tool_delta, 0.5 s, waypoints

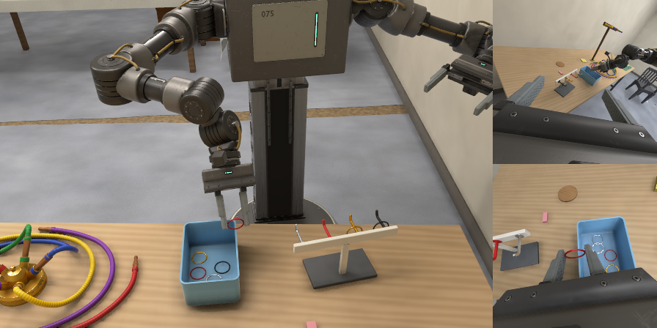R -54 645 692, 13 73 -67, -98 -1 -20, 37. L 439 458 871, -75 24 -62, -65 -12 75, 110. Camera 786, -3 58 81, 100 5 0

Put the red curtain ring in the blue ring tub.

R491564514500479501490 L500500500
